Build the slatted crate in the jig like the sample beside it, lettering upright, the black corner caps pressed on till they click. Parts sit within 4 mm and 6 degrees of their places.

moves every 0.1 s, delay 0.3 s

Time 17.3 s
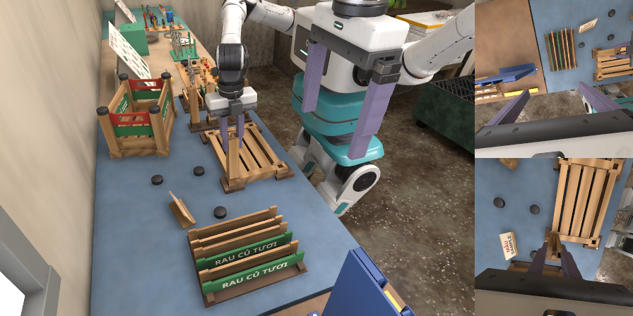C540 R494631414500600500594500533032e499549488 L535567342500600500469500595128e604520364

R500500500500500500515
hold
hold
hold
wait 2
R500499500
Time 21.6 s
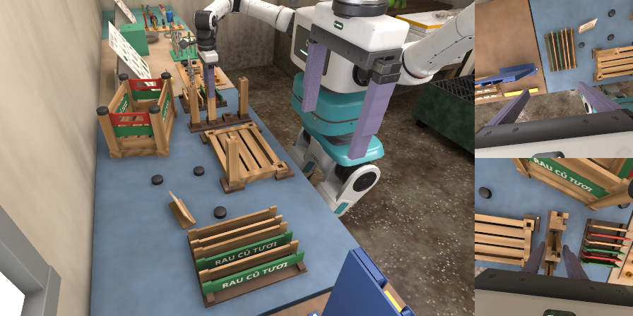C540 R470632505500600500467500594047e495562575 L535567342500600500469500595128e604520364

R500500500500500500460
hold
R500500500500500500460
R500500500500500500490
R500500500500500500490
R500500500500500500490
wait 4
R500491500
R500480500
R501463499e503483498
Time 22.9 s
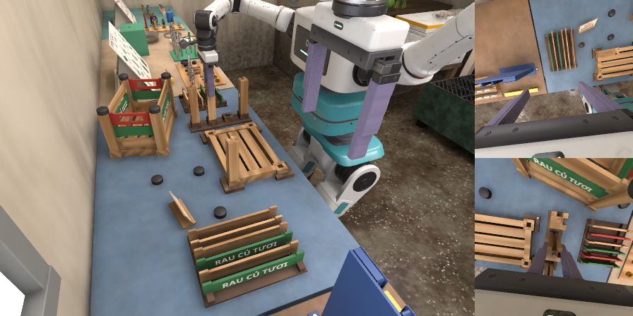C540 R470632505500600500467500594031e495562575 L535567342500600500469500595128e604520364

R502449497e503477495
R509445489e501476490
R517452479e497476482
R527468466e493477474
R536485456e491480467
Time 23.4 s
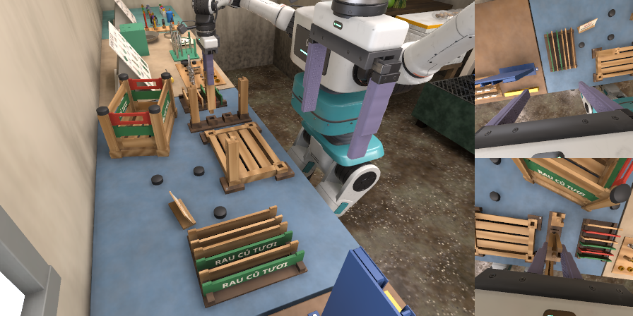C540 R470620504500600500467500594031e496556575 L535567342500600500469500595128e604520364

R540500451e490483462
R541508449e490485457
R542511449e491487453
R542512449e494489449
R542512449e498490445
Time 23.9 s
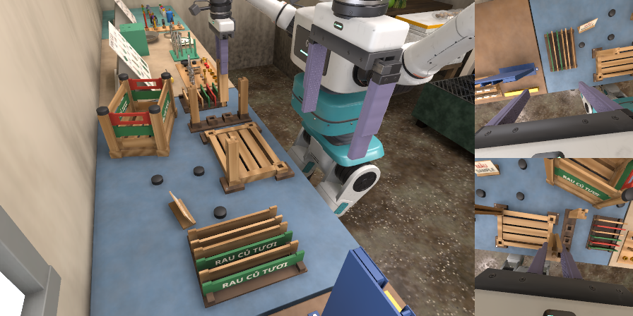C540 R484602487499600501467499594031e492544558 L535567342500600500469500595128e604521364

R542511448e502492443
R542511448e506494441
R541511449e511496441
R541512449e516499442
R539514451e519503446
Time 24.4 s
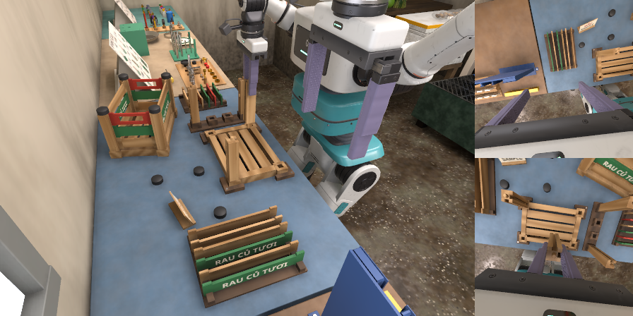C540 R508608460500600501467499594031e491537528 L535567342500600500469500595128e604520364

R530520462
R519526474
R509524487
R502516496
R500508499
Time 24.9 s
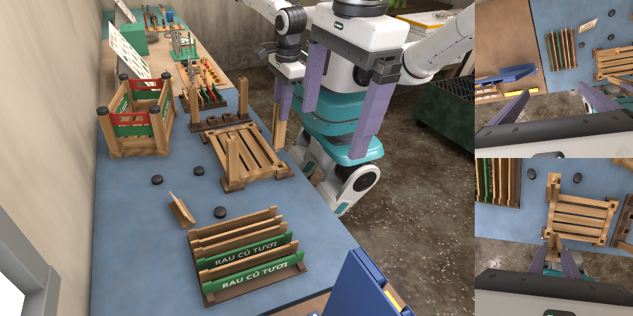C540 R531616431500600501467499594031e499537498 L535567342500600500469500595128e604520364

hold
R500501500
R500501500
hold
hold
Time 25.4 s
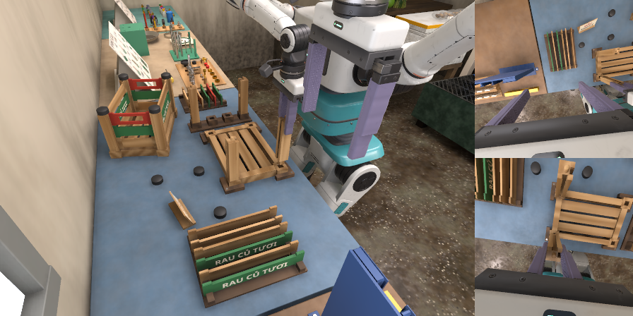C540 R534624428500600500467500594031e500541493 L535567342500600500469500595128e604520364

hold
R499504500
R499509500
R500512500
R500513501
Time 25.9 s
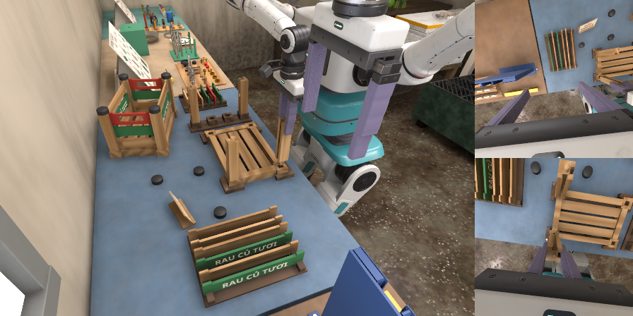C540 R534624428500600500467500594031e500541493 L535567342500600500469500595128e604520364

R500514500
R500513500
R500507500
R500502500
hold
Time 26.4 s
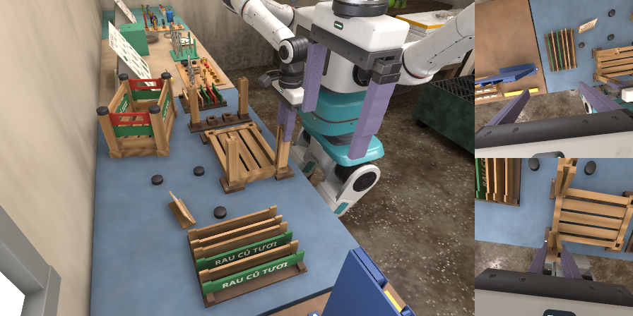C540 R533632428500600500467500594031e499544492 L535567342500600500469500595128e604520364

hold
R500501500500500500516
hold
hold
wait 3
R501495500
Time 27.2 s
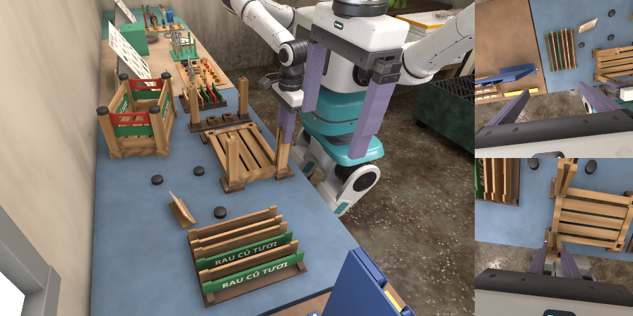C540 R533633428500600500467500594039e499545491 L535567342500600500469500595128e604520364

R500487500
R499473500e504486506
R499457502
R497451510
R492454523
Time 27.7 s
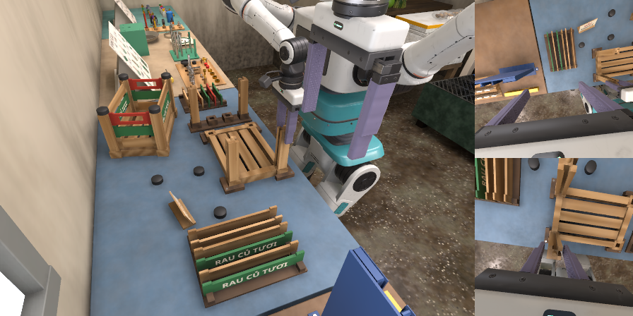C540 R534631428500600500467500594047e499544492 L535567342500600500469500595128e604520364

R487466538501500499500
R482481552e484492553
R480493560501500498500e483498561
R479498562e485506564
R479501562e490511565
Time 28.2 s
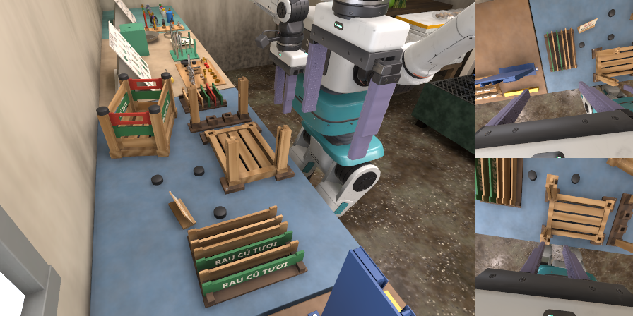C540 R530607438500600500467500594047e498534506 L535567342500600500469500595128e604520364

R480501562502500498500e496514566
R480501562e501517567
R479501562e507521567
R479501563502500499500e515524566
R479501563502500498500e522527564
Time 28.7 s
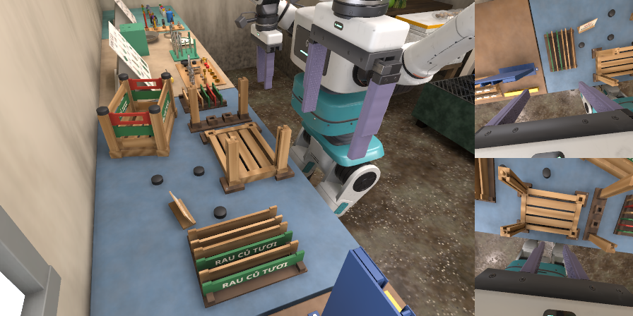C540 R519605471503600500467501594047e491537542 L535567342500600500469500595128e604521364

R480503558e525528556
R483508551502500499500e525527545
R488514538
R493520521
R496519509
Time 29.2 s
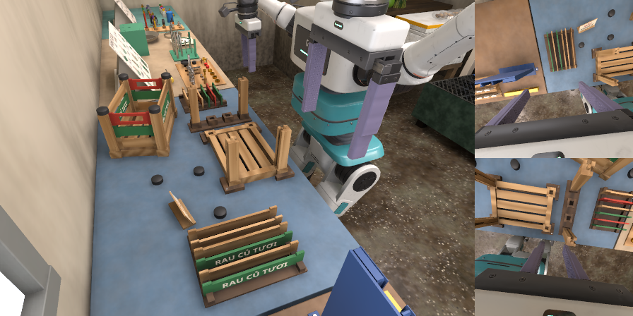C540 R507606505505600501467501594047e501552578 L535567342500600500469500595128e604520364

R498512503501500500500
R499506501
hold
R500500500
hold
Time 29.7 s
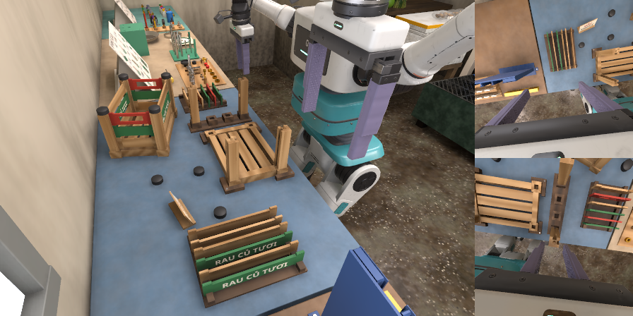C540 R504614516506600502467500594047e507560588 L535567342500600500469500595128e604520364

hold
R500509500
R500519500
R500530500500500499500
R500536500
R500531500
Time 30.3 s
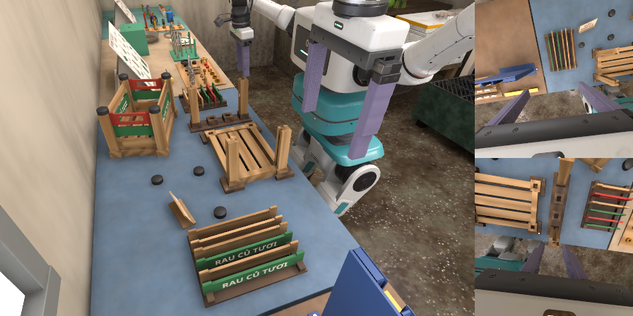C540 R504617516506600503467500594047e507561588 L535567342500600500469500595128e604520364

R500519500
R500509500
hold
R500500500
R500499500500500500460
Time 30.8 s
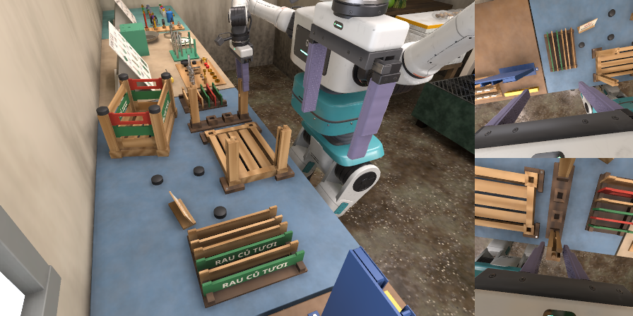C540 R504632516507600503467500594047e506567589 L535567342500600500469500595128e604520364

R500499500500500500460
R500500500500500500460
hold
R500500500500500500460
R500500500500500500490
R500500500500500500490
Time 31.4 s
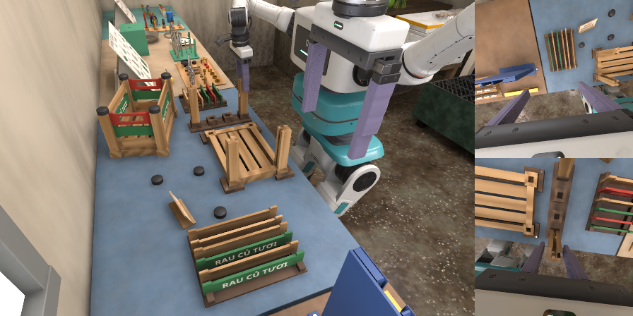C540 R504632516507600503467500594044e506567589 L535567342500600500469500595128e604520364

R500500500500500500490
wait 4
R500491500
R500480500e502490501
R500464500e502484499
R499450499500501500500e500481496
R498445497500506500500e498479492
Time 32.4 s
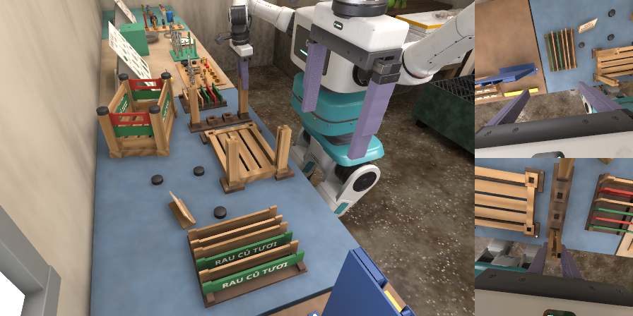C540 R504630516507600503467500594032e506567589 L535567342500600500469500595128e604520364

R496447494500512500500e496478489
R493459491500520500500e495480488
R491472488500526500500e495483488
R489486486500529500500e495488489
R488495486500531500500e495492491
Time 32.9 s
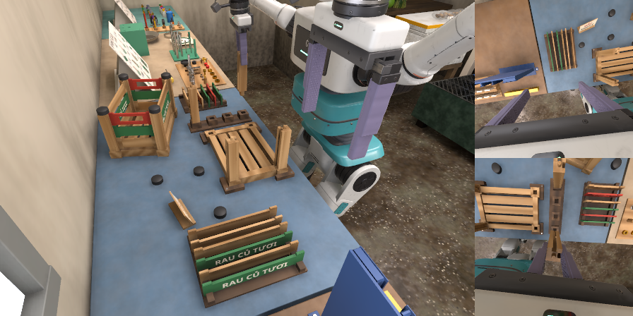C540 R502602514507600501480500598032e506556586 L535567342500600500469500595128e604521364

R488500486500532500500e496493492
R489501486500532500500e497493493
R488501485499532500500e497494493
R488502485499532501500e496495493
R488503486500532501500e497492492
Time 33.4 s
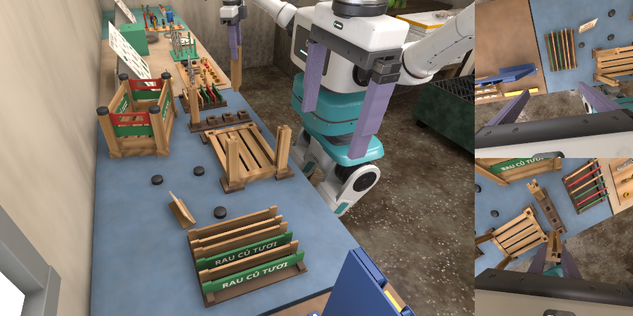C540 R496597507507600498537500593032e503550580 L535567342500600500469500595128e604520364

R489504486500532500500
R488503486500532500500
R488503487500532500500
R488503487499532500500
R488504487500532501500e498491490
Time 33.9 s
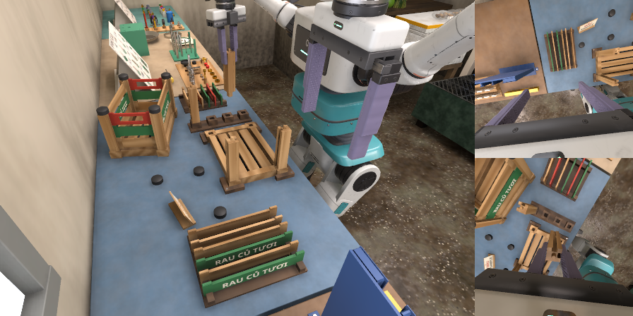C540 R490599499504600494584500554032e501546576 L535567342500600500469500595128e604520364

R488504487500532501500e498489488
R488503486500532500500e498490488
R489504486499532500500
R489505487500532501500
R488505487500532501500
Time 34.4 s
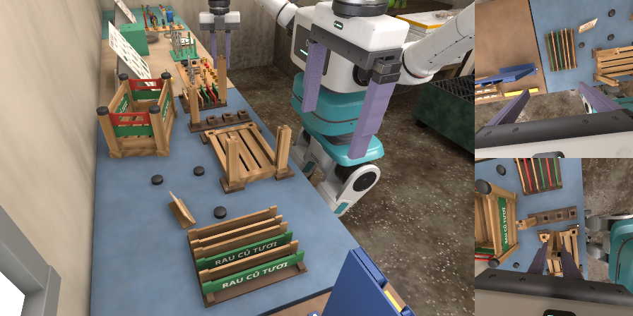C540 R484601492500600493600500502031e499542570 L535567342500600500469500595128e604520364

R488506487500532500500
R488509487500532500500e497492484
R489512487500532500500e497492483
R489518487499531501500e496495483
R490525488499529501500
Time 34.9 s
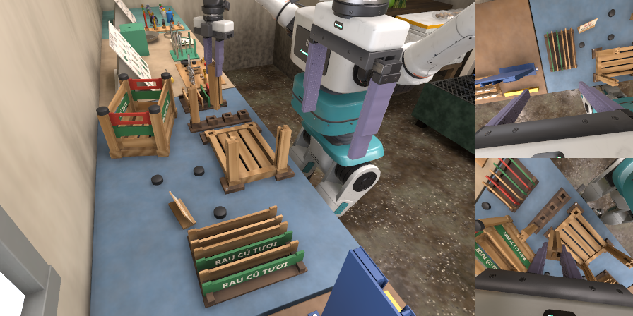C540 R476604484496600495579500438031e497538561 L535567342500600500469500595128e604520364

R492531491500523500500
R494534494500516500500
R497527497500508500500
R500516499500503500500
R500507500
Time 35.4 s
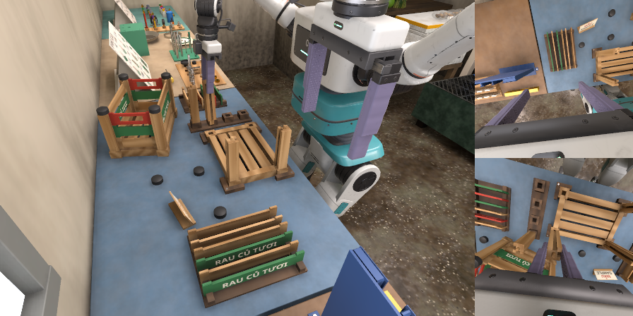C540 R471617478494600498538500407031e494536552 L535567342500600500469500595128e604520364

R500503500
hold
hold
R500500500
hold
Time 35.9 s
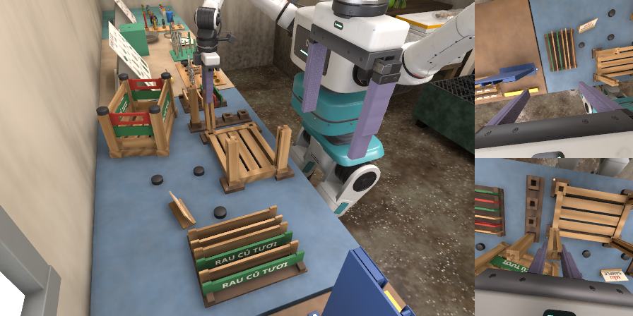C540 R471624477494600498533500406031e492539550 L535567342500600500469500595128e604520364

hold
hold
R500496500500500501500
R500493500
R500495500499499501500
R500500500
R500502500500500500500
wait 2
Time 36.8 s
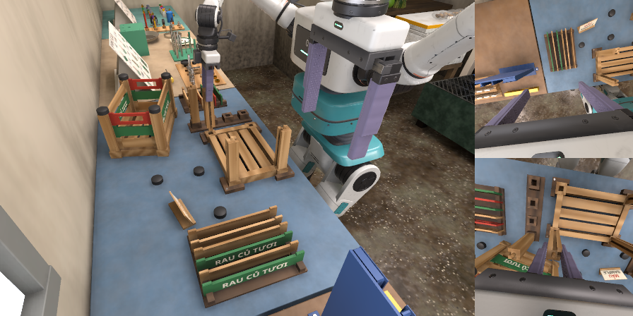C540 R471623477492600498533500406031e492538550 L535567342500600500469500595128e604520364

hold
hold
R500505500
R500510500
R500512500
R500512500
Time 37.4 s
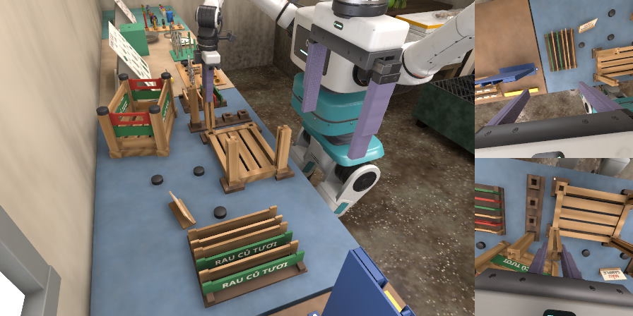C540 R470623477492600497534500406031e492538550 L535567342500600500469500595128e604520364

R500513500
R500513500
R500508500
hold
hold
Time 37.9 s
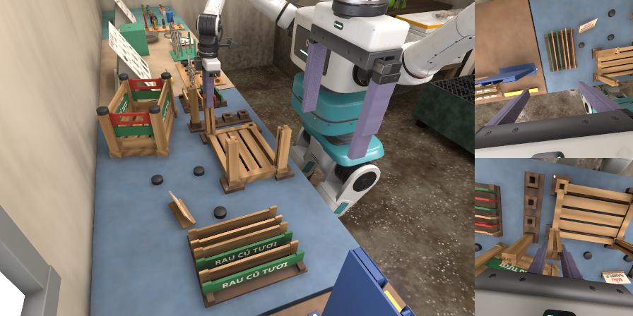C540 R470630477492600497534500406031e491541550 L535567342500600500469500595128e604520364

R500501500500500500516
hold
hold
hold
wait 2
R500495500e503494499
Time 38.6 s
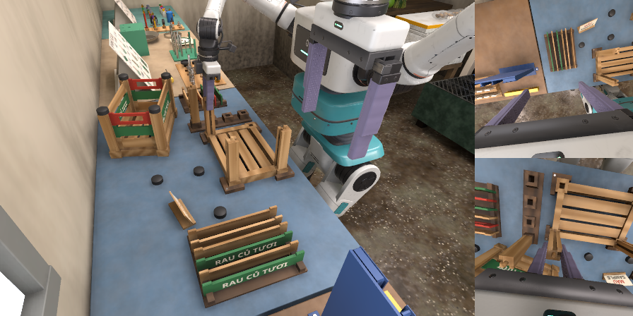C540 R471631477492600498534500406032e490542549 L535567342500600500469500595128e604520364

R500487500
R499473501
R497457503
R492453510501500499500
R484462521501500498500
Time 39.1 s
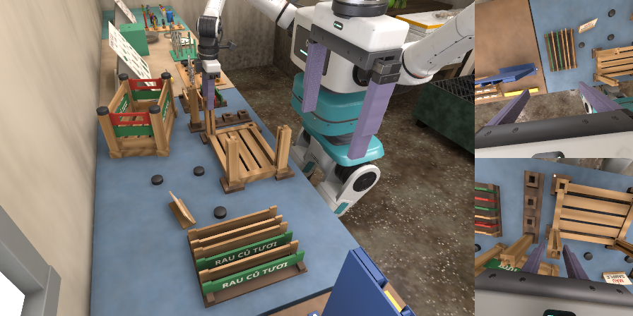C540 R470630477492600498534500406047e491540549 L535567342500600500469500595128e604520364

R475478532501501496500
R468495541501501495500
R471507538502500496500
R480512527502500498500e499508509
R489512514501500499500e499504504
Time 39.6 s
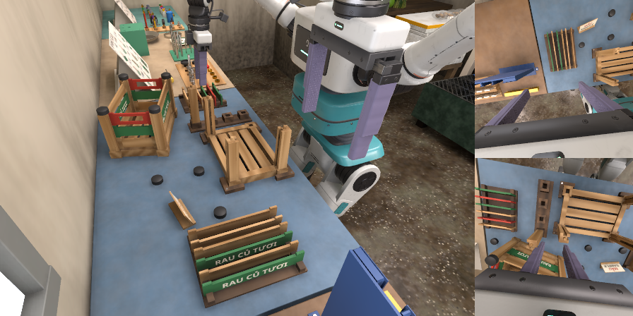C540 R464609486495600498533500406047e495537557 L535567342500600500469500595128e604520364

R495509505
R498505501
R500502500
hold
hold
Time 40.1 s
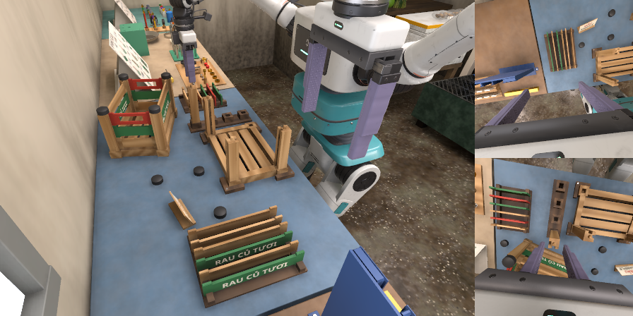C540 R454614499500600500533500406047e495542562 L535567342500600500469500595128e604520364

hold
R500508499
R501519499
R500530499
R500536499
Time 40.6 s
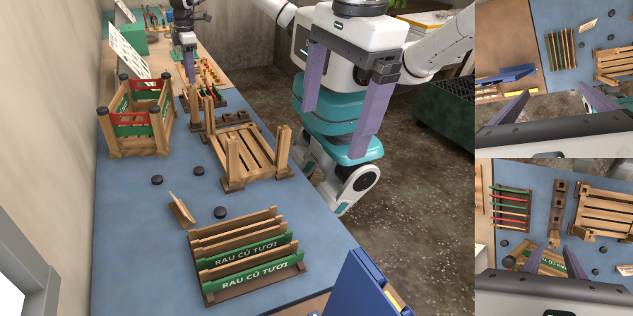C540 R454615499500600500533500406047e495542562 L535567342500600500469500595128e604520364

R500531500
R500520500
R500509500
hold
hold
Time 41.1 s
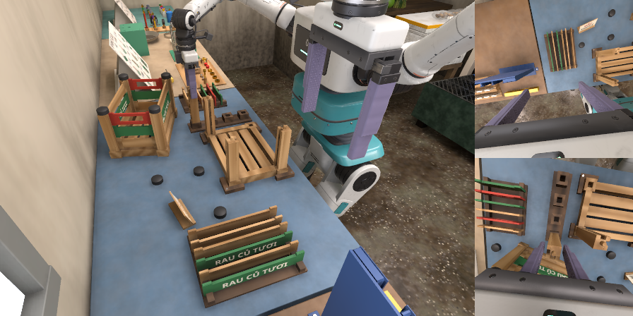C540 R454630498500600500533500406047e492547561 L535567342500600500469500595128e604520364

R500499500500500500460
R500499500500500500460
R500500500500500500460
R500500500
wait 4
R500500500500500500469
hold
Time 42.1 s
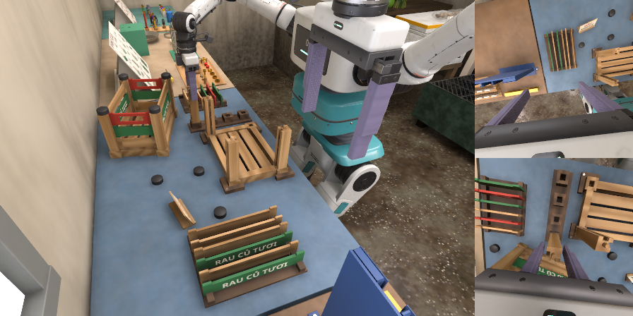C540 R454632498500600500533500406047e491548562 L535567342500600500469500595128e604520364

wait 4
R500492500
R500482500
R500466500e507485500
R502454499500499500500e509481499
R509450498500494500500e510482501
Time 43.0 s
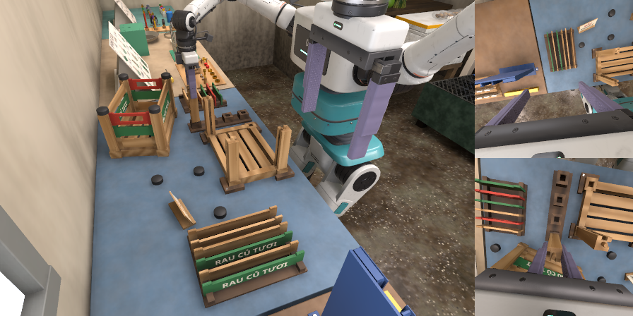C540 R454629498500600500533500406031e492548562 L535567342500600500469500595128e604520364

R517455498500487500500e511485503
R526468497500479500500e510489506
R532482496500474500500
R536494496501472499500
R538503496501470499500
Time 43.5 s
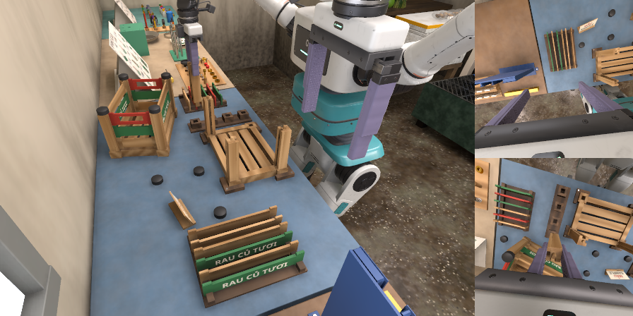C540 R459606498499600500546500411031e497539563 L535567342500600500469500595128e604520364

R538508495500470499500
R538510495499470499500
R539511496500470499500e502502505
R539511495500470499500e501500502
R538511495500470499500e499501500
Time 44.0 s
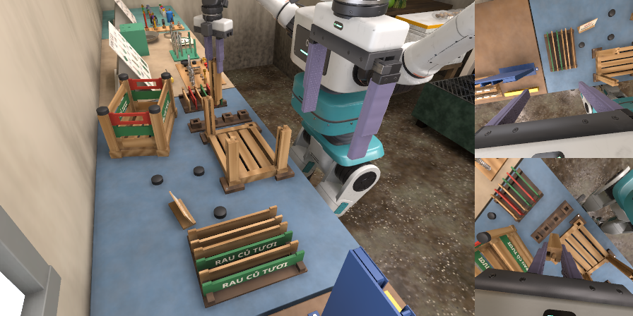C540 R478605496499600500583501445031e499539567 L535567342500600500469500595128e604520364

R538511495500470499500e498501499
R537513496500471499500
R534516496500474499500
R525523497500480499500
R516527497500487499500
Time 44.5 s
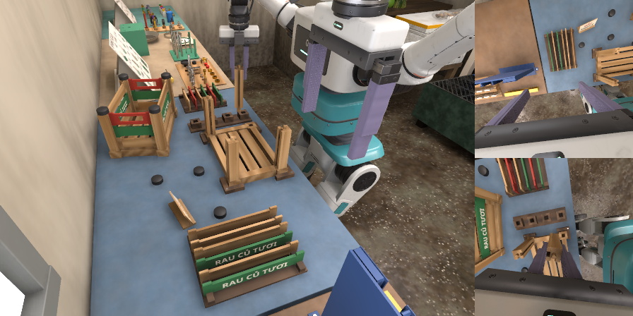C540 R499611493499600500600501501031e500540568 L535567342500600500469500595128e604520364

R508521499500494500500
R503511500499498500500
R501505500
R499502500
R499501500
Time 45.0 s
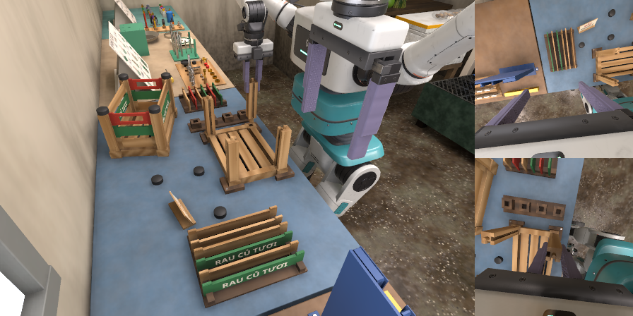C540 R511623492500600500594500533031e495543564 L535567342500600500469500595128e604520364

hold
R500500500
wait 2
R500504500
R500509501501500500500e498500496
R500512501e498500496
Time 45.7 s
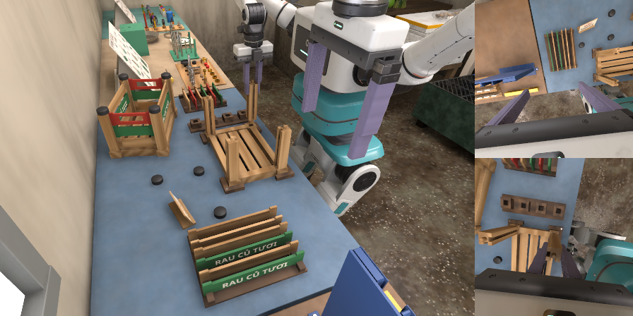C540 R511624492500600500594500533031e495544564 L535567342500600500469500595128e604520364

R500513500
R500514500
R500512500
R500507500
hold
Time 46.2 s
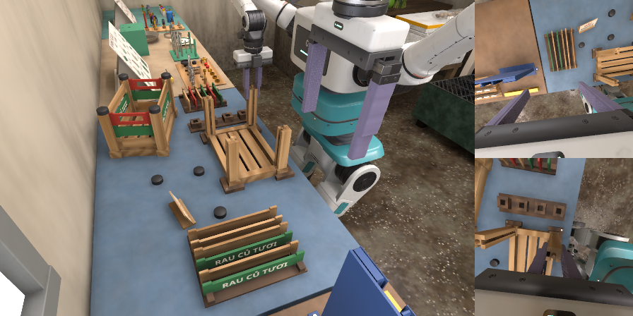C540 R511630492500600500594500533031e494545563 L535567342500600500469500595128e604521364

hold
R500501500500500500516
hold
hold
hold
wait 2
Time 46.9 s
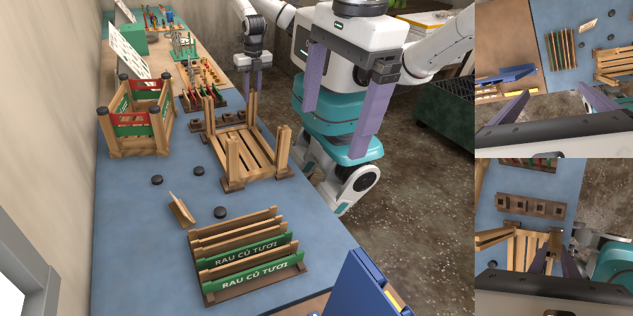C540 R511632492500600500594500533031e493546562 L535567342500600500469500595128e604521364

R500498500 L500500500500500500460
R500491500 L500500500500500500460
R499482500 L500500500500500500460
R498468501 L500500500500500500460
R496458504500500500473 L500500500500500500460
R489466512e515494520 L500500500500500500460
